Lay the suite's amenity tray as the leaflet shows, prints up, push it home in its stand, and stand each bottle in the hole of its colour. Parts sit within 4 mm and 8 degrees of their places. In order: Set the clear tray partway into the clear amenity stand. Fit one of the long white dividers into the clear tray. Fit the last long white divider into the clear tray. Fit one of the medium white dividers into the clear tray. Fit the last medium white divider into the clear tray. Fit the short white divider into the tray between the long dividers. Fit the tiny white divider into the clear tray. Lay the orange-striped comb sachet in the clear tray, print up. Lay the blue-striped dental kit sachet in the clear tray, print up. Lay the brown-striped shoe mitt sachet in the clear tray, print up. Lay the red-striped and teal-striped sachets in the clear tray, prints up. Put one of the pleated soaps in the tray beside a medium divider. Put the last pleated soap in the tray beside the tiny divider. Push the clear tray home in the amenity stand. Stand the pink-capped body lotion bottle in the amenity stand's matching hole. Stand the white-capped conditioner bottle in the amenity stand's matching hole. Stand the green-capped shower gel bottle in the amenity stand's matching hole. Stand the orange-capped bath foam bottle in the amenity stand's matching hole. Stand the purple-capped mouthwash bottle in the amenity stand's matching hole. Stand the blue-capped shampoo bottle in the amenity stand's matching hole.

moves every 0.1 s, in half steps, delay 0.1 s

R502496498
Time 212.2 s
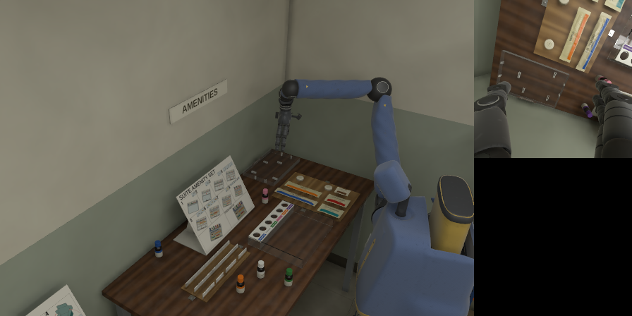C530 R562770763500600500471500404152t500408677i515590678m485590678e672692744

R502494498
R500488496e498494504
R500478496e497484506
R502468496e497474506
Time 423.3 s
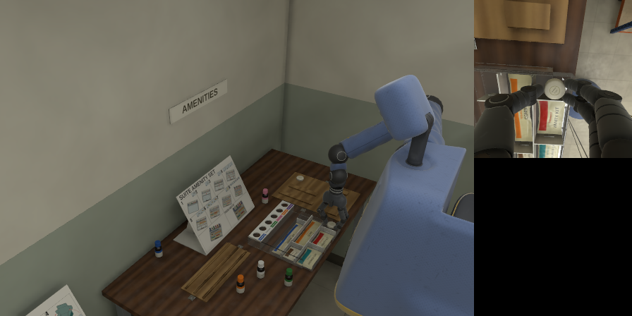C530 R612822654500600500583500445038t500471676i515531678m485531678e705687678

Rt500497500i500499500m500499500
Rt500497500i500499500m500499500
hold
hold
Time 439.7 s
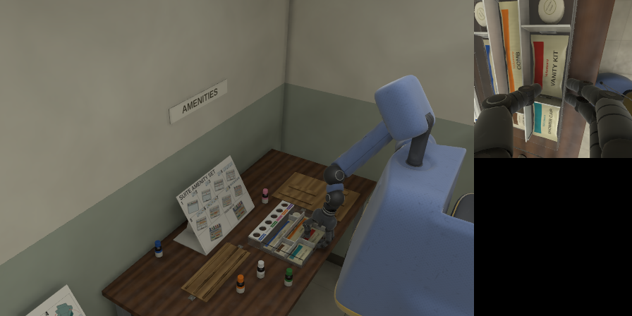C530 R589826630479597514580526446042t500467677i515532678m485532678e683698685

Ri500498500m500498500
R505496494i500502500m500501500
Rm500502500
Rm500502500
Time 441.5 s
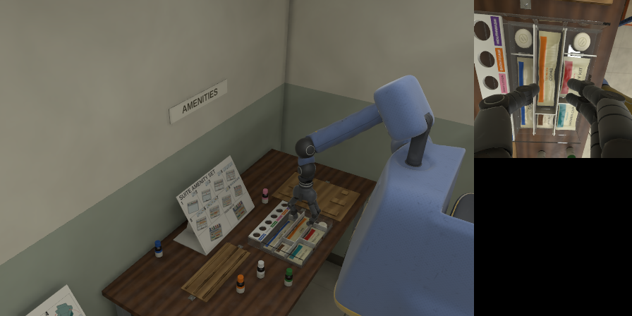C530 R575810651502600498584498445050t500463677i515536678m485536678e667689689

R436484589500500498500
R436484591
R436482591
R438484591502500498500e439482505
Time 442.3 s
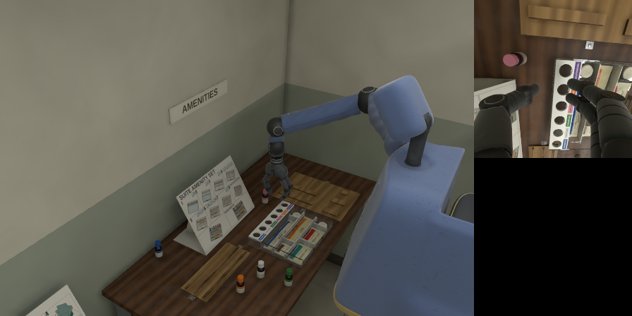C530 R545804693506600496584493446050t500463677i515536678m485536678e639680691

R449490574
R465496553502500498500
R475496534
R487496515
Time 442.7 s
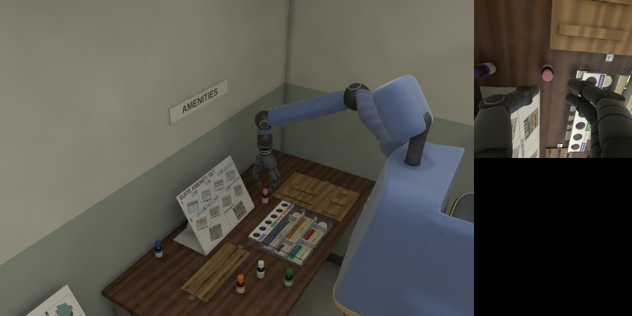C530 R536804707506600495584492446050t500463677i515536678m485536678e630678690

hold
hold
hold
R506516505t500505500i500495500m500495500
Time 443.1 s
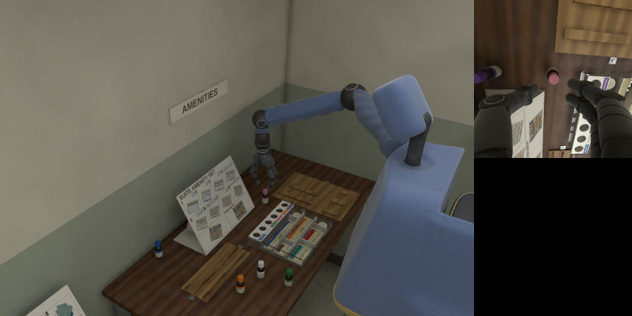C530 R535803709506600496584492446050t500463677i515536678m485536678e627678690

R509534509502500502500t500506500m500494500
R509542507t500506500i500495500m500494500
R506538501t500506500i500495500m500494500
R502532496t500506500i500495500m500494500
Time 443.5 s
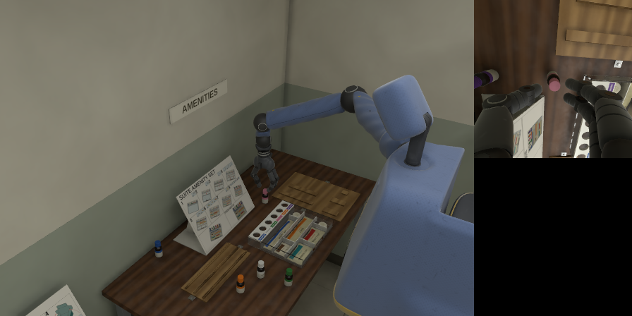C530 R536811711506600496584493446038t500469677i515531678m485530678e627682690

R502526496t500506500i500495500m500494500
R502512496t500506500i500495500m500494500
Rt500506500i500495500m500494500
R500496496t500506500i500495500m500494500
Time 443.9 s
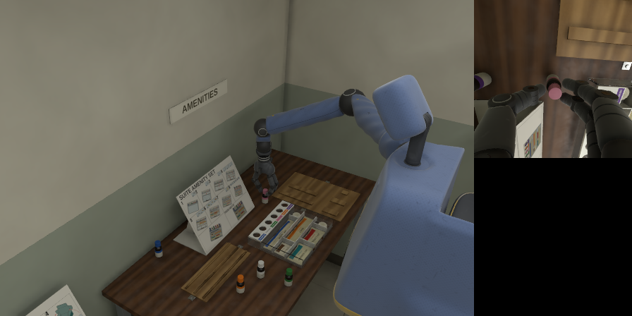C530 R536816711506600496584493446026t500476677i515525678m485524678e627684690

Rt500506500i500495500m500494500
Rt500506500i500495500m500494500
Rt500500499i500495500m500499500
Rt500503499i500499500m500497499
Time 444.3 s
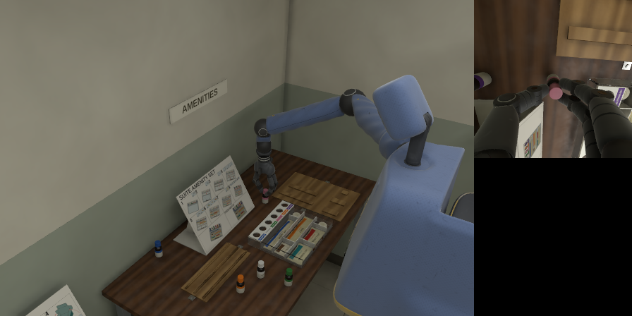C530 R536816711505600497584494446014t500482678i515519679m485518679e627684690

Rt500507498i500497499m500494498
Rt500511496i500495498m500492497
hold
hold
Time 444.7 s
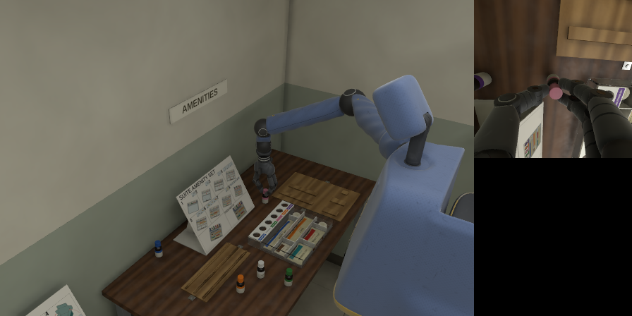C530 R536816711505600497584494446013t500483677i515519678m485518679e627684690

R500474498t500508497
R500450496e502476500
R503422490
R506414476
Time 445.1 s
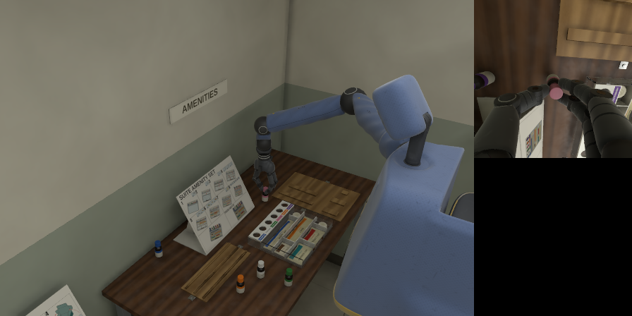C530 R536809711505600497584494446013t500483677i515519678m485518679e630679690

R511436445t500509497i500494498m500491497e514456499
R516468413t500510496i500493497e510466499
R519488399m500490497e518486502
R519494397498502500500t500511496i500493497m500490496
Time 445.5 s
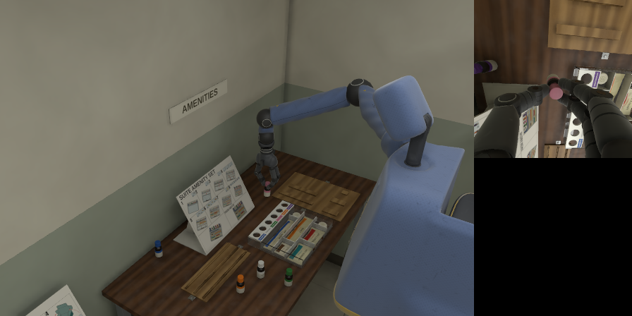C530 R538799701505600497584494446012t500483677i515518678m485518679e633673690

R519496397
R521500397
R518496409
R515496421
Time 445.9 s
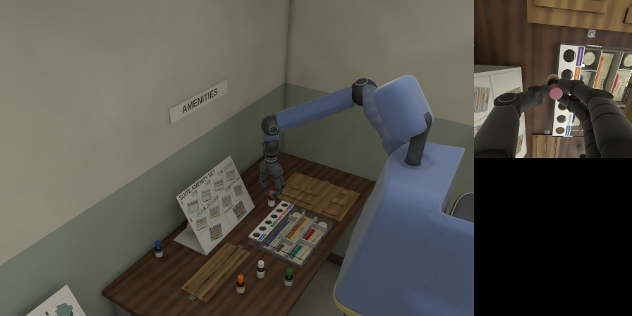C530 R543798677505600497583495445012t500483677i515518678m485518678e638673691

R509504445
R505512466
R503510484
hold
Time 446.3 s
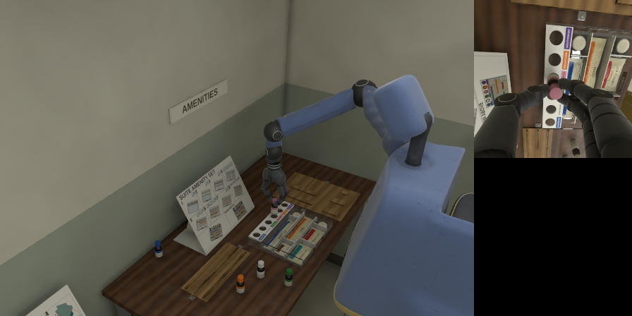C530 R544800667505600497583494445012t500483677i515518678m485518678e637675691

hold
hold
R500506498498500498500e490502499
R500518500e486502499
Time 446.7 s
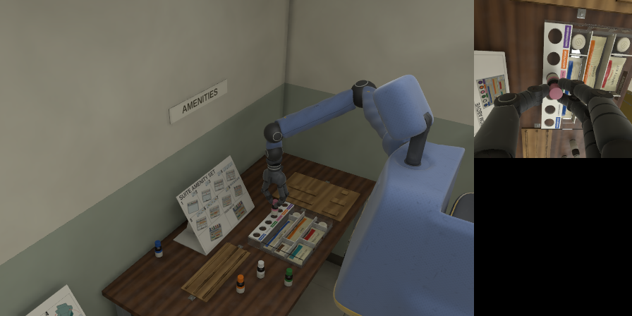C530 R545801667505600497583494445012t500483677i515518678m485518678e638675691

R498526500e488510499
R500530498
R502536496
R502540496
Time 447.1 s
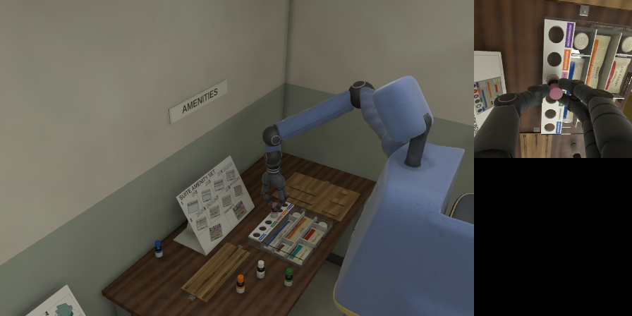C530 R545807668506600496583492445012t500483677i515518678m485518678e635678690

R500532496
R500522498
R500510498
hold
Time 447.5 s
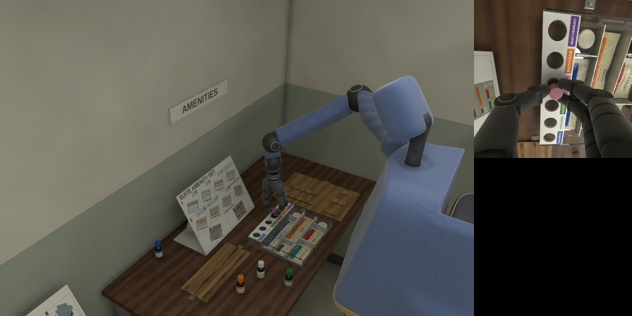C530 R545814668506600496583492445012t500483677i515518678m485518678e633680690

hold
hold
Rt500505498i500496499m500495499
Rt500501500i500499500m500499500
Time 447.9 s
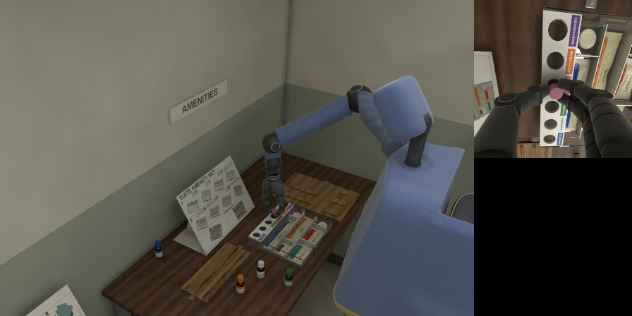C530 R545815668506600496583493445012t500483677i515518678m485518679e634681690

Rt500499500i500502500m500501500
Rt500497500i500503500m500503500
Rt500496499i500504499m500504499
Rt500491499i500508499m500508499
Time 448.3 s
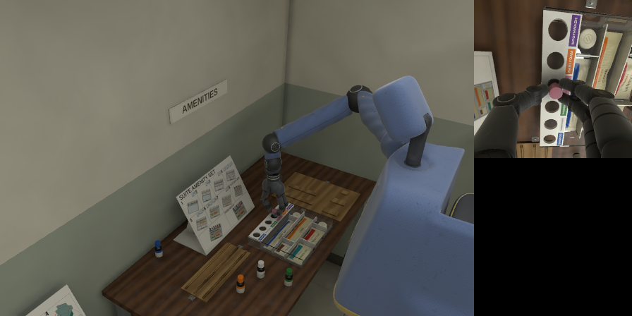C530 R545815668506600496583493445019t500480677i515521678m485521679e634681690

Rt500484500i500515500m500514500
Rt500485500m500513500
Rt500491500i500508501
hold
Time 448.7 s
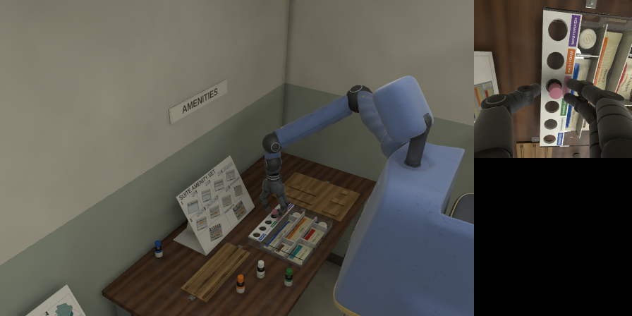C530 R545814668506600496583493445047t500465677i515534678m485533678e634681690

hold
hold
R500482496
R500458496
R496440482
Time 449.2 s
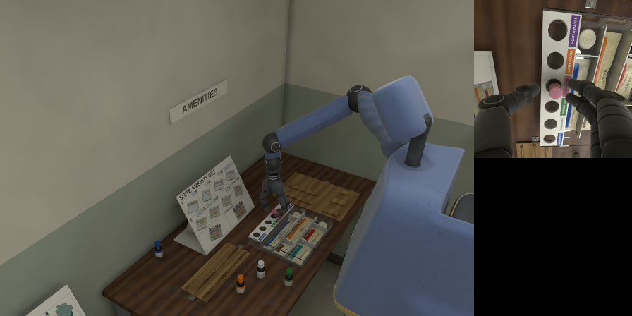C530 R545814668506600496583493445050t500463677i515536678m485536678e634680690

R492438455
R484456426e472482498
R478478406e454492496
R475494395e440502493
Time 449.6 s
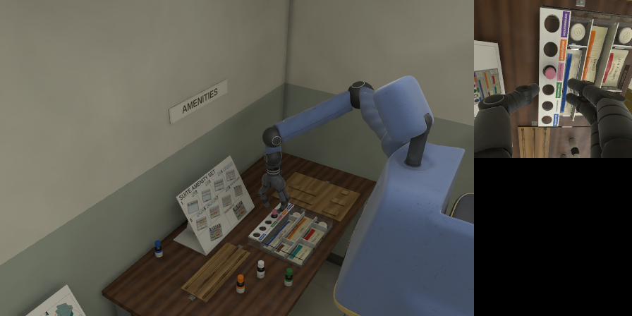C530 R542802657506600496583493445050t500463677i515536678m485536678e630675690

R477500392
R479500394
R481502394
R479498392
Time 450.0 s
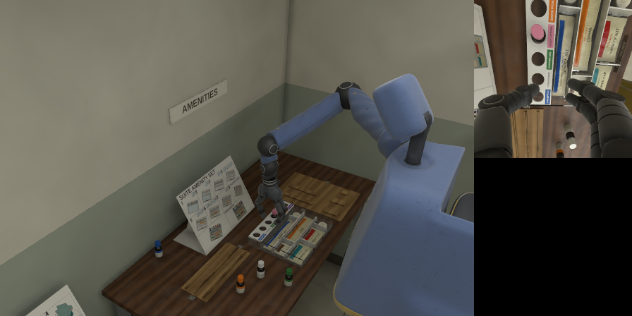C530 R537802635506600497583493445050t500463677i515536678m485536678e615677687

R477498392e423504481
R477500392
R477498392
R479498394e420510471
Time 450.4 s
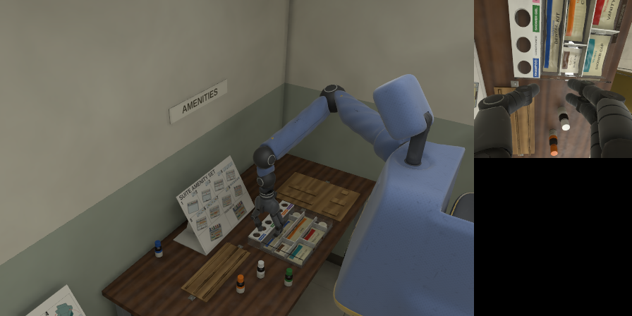C530 R532803612506600497583493445050t500463677i515536678m485536678e597679682

R479498394
R479498400
R482498410
R486498427
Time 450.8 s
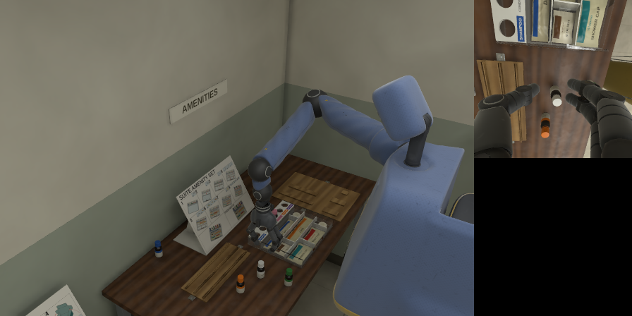C530 R528803591506600497583493445050t500463677i515536678m485536678e579681674

R491500445e448466471
R495500467
R495496486
hold
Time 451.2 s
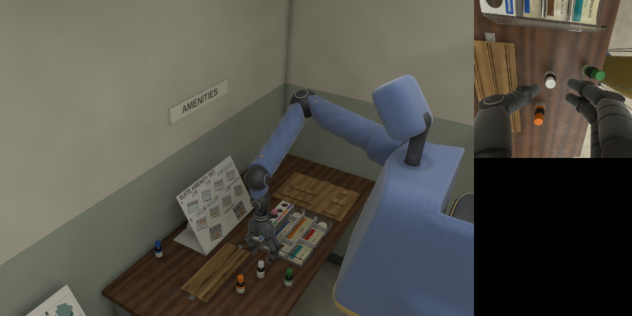C530 R526803581506600497583493445050t500463677i515536678m485536678e570677669

hold
hold
hold
R496516502t500504500i500495500m500496500
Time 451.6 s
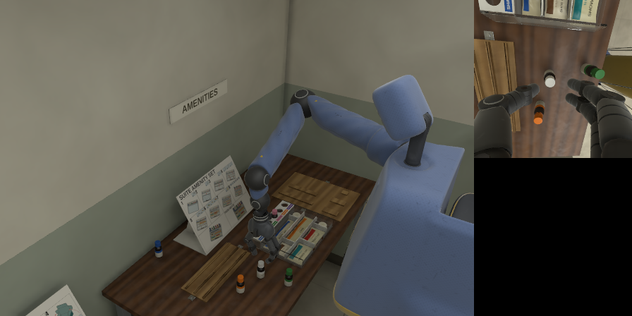C530 R526803581506600496583493445050t500463677i515536678m485536678e571677669

R492534505t500505500i500494500m500495500
R494542505t500505500i500494500m500495500
R498540502t500505500i500494500m500495500
R502534500t500505500i500494500m500495500
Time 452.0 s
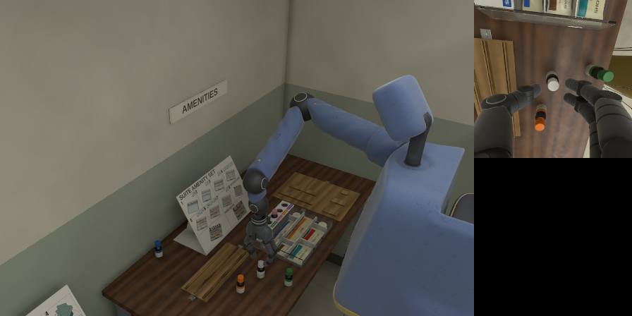C530 R524810583506600496583493445040t500468677i515530678m485531678e570683669

R502526496t500505500i500494500m500495500
R500514496t500505500i500494500m500495500
Rt500505500i500494500m500495500
Rt500505500i500494500m500495500
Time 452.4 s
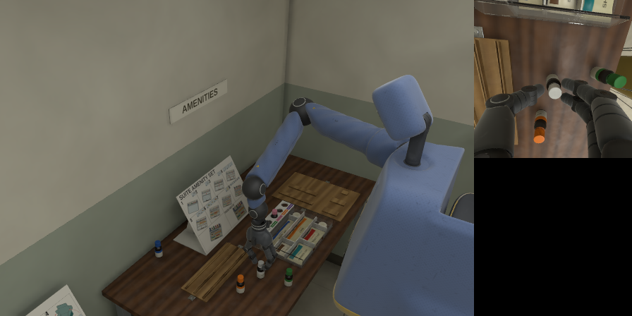C530 R524816583506600496583493445027t500475677i515523678m485525678e570686668

Rt500505500i500494500m500495500
Rt500505500i500494500m500495500
Rt500505500i500494500m500495500
Rt500500499i500499500m500495500
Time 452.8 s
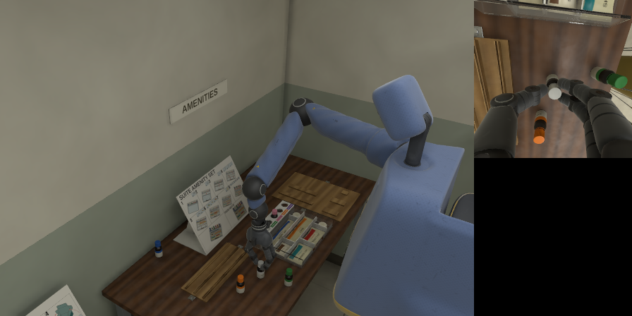C530 R524816583506600496583493445016t500480677i515517679m485520678e570686668

Rt500503499i500497499m500498499
Rt500507497i500494497m500496498
Rt500510497i500493497m500495498
Rt500507497i500495498m500496498
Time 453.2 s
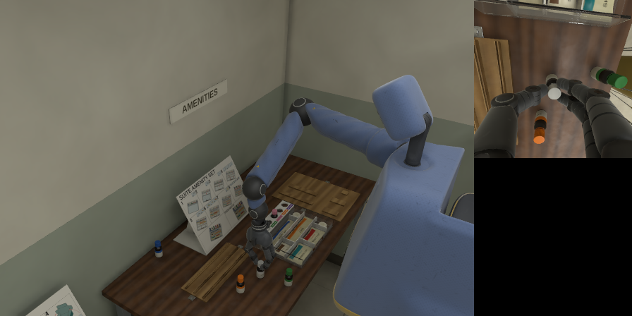C530 R524816583506600496583493445013t500481676i515515678m485518678e570686668

Rt500507497i500495498m500495498
hold
Rt500507498i500494498
hold
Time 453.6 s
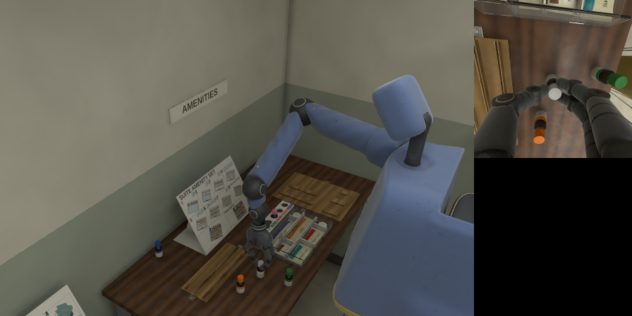C530 R524816583506600496583493445013t500481676i515515678m485518678e570686668

Rt500508498m500494498
R500494498t500508497
R500472498i500493498
R500446500t500508497e511462509
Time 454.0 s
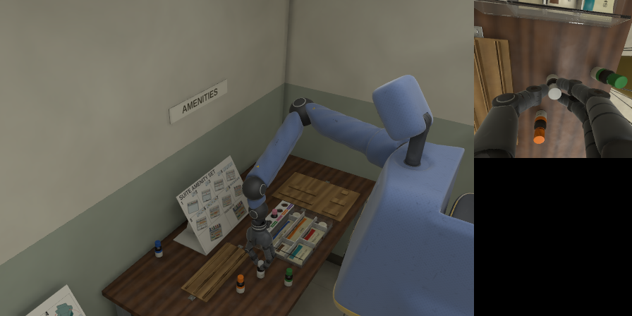C530 R524815583506600496583493445013t500481676i515515678m485518678e571685669

R501422510i500493497
R504416526m500493498
R507442561t500509497i500492497
R508474591e579472541
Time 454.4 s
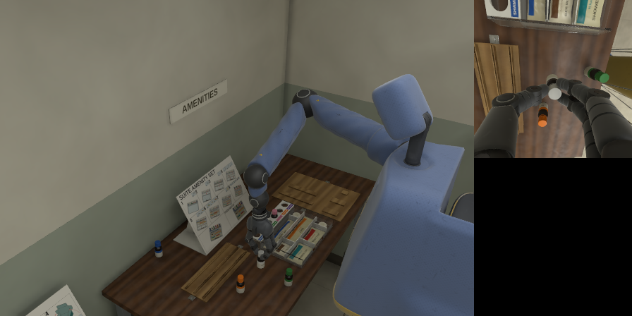C530 R524801586505600496583493445012t500481676i515515678m485518678e574676671

R511494609e585484539
R511496609e583490535
R509496607e581494533
R509496605e578496529
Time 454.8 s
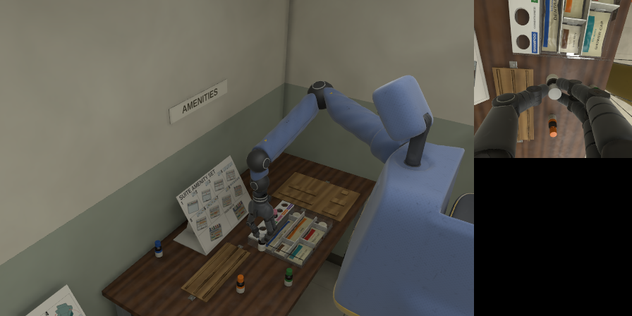C530 R527798610506600496583493445012t500482676i515515678m485518678e596671681

R509496607e570494522
R509496607e567494520
R510496597e561498517
R509498583e547500512
